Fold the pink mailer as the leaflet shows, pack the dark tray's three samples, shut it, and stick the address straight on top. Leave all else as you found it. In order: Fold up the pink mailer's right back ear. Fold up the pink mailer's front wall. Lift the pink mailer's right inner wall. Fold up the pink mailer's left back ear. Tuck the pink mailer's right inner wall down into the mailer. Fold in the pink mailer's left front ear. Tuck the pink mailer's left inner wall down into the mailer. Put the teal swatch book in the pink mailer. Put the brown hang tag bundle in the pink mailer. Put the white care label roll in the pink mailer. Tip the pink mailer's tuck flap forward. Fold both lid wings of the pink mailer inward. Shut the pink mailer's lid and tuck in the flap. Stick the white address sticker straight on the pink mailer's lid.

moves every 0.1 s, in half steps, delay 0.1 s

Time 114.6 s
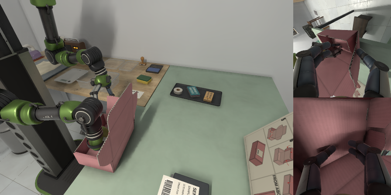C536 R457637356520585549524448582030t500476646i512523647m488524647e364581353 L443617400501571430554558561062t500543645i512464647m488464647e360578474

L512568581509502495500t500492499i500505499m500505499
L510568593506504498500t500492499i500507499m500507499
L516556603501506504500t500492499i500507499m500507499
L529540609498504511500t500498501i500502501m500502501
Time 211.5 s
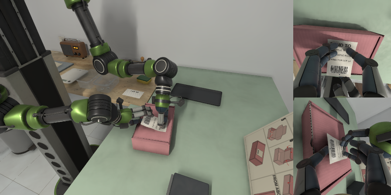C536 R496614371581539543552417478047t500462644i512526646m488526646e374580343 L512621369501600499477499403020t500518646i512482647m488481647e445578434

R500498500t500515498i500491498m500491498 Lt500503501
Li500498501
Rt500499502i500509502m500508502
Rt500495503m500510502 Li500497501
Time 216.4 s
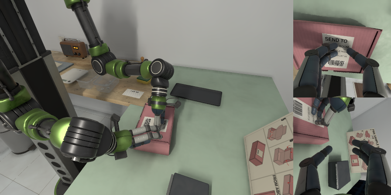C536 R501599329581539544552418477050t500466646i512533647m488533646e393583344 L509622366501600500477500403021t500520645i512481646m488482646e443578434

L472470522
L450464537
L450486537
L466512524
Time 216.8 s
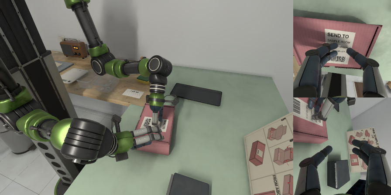C536 R501599329581539543552418477050t500466646i512533647m488533646e393583344 L504618370500600500477500403021t500520645i512481647m488481647e438580438

L487532510
L497536503
L500528500
L500512500
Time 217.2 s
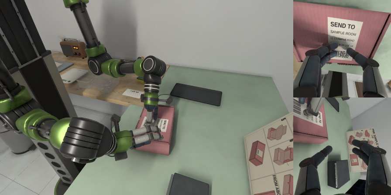C536 R501599329581539543552418477050t500466646i512533647m488533646e393583344 L501622372500600500477500403021t500520645i512482646m488481647e436580439

L498494501
R498500501 L494480500
L473468496
L449464490
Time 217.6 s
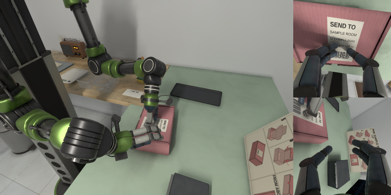C536 R501599329581539543552418477050t500466646i512533647m488533646e393583344 L501620371500600500477500403021t500520645i512481647m488481646e436581439

L450486492
L466512496
L487530499
L496536501
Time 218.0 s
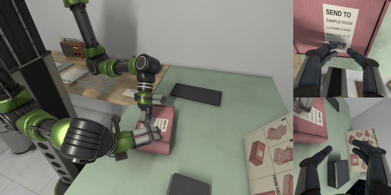C536 R501599329581539543552418477050t500466646i512533647m488533646e393583344 L494619370500600500477500403021t500520645i512481647m488481646e432581440

L500528500
L499512503
L496494501
L500476506t500505500i500494500m500495500
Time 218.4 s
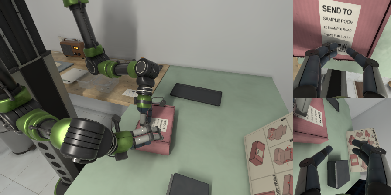C536 R501599329581539543552418478050t500466646i512533647m488533646e393583344 L494622370501600500477500403021t500520645i512482646m488481646e432581441

L509448524t500515500i500484500m500487500
L523424547m500487500
L529422570499492496500t500509500i500491500
L531430586497484493500
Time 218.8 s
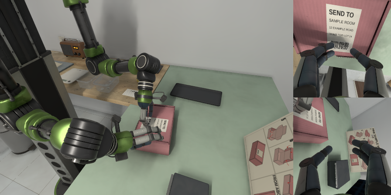C536 R501599329581539543552418477050t500466646i512533647m488533646e393583344 L497614374500600499477500403047t500533645i512468646m488470647e433581441

L530444600493472488500
L529454609492466484500
L531460612490462480500
L531462612492460479500
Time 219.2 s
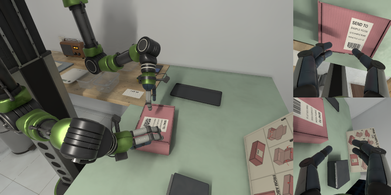C536 R501599329581539543552418477050t500466646i512533647m488533646e393583344 L502605390508600496492496400050t500534645i512467646m488467647e427582447

L531462612492460479500
L529464607493462481500
L522474577494472485500
L510486543
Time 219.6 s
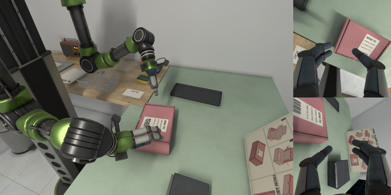C536 R501599329581539543552418477050t500466646i512533647m488533646e393583344 L507599408519598493513491401050t500534645i512467646m488467647e419583451

hold
hold
hold
hold
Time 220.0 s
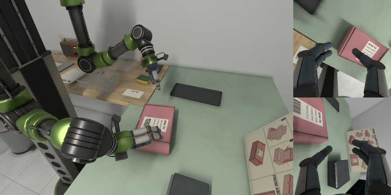C536 R501599329581539543552418477050t500466646i512533647m488533646e393583344 L509598411522597494517490402050t500534645i512467646m488467647e418583451

hold
hold
R496498501
hold
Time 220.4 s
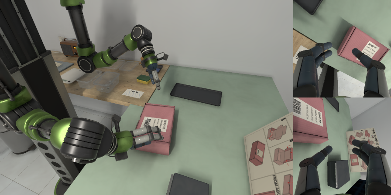C536 R501599329581539543552418478050t500466646i512533647m488533646e393583344 L508598411522597494517490402050t500534645i512467646m488467647e418583451

R496498501
hold
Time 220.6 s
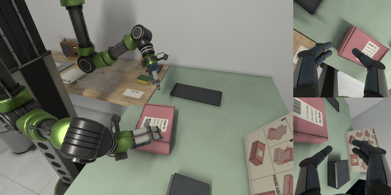C536 R501599329581539543552418478050t500466646i512533647m488533646e393583344 L508598411522597494517490402050t500534645i512467646m488467647e418583451

hold
hold
hold
hold
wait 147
done
